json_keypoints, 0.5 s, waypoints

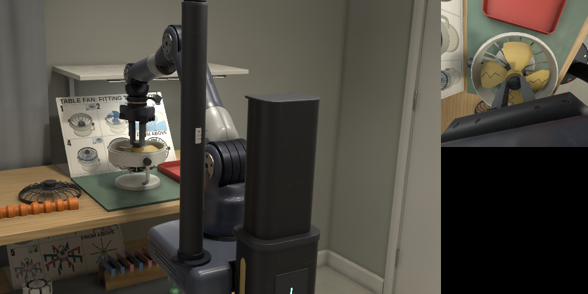R 619 32 998, 0 0 -100, -83 -56 0, 26. Base. Camera -1064 634 1416, 85 -46 -24, -47 -88 3
{"arm": {"points": [619.0, 31.6, 1118.0, 637.8, 44.9, 998.0, 599.5, 18.8, 998.0]}, "base": [0.0, 0.0, 0.000]}

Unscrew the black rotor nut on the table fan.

{"arm": {"points": [618.6, 32.4, 1118.2, 619.9, 43.3, 998.3, 616.7, 23.2, 998.2]}, "base": [-0.1, 0.0, 0.000]}
